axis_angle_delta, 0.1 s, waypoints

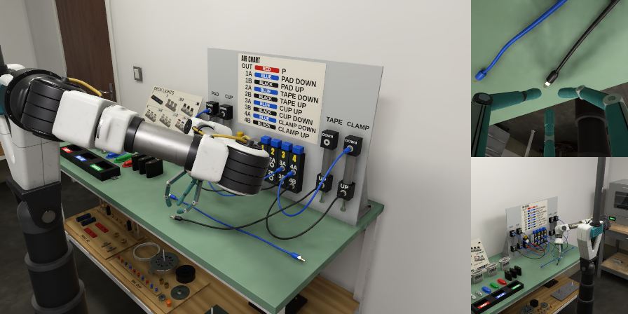R 385 -85 60, -29 40 -87, -89 -45 8, 30, tips 0 -21 200, 19 11 199, -18 11 200. Base. Camera -223 -933 668, 67 63 -38, 69 -72 1

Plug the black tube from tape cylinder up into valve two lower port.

position: 0.0 -0.3 -3.3; rotation: 0.08 0.40 -0.91 0.6; gripper: 3.0; thumb: 0.0 0.0 0.0; index: 0.0 0.0 0.0; middle: -0.1 -0.1 0.0
base: 0.0 0.0 0.0
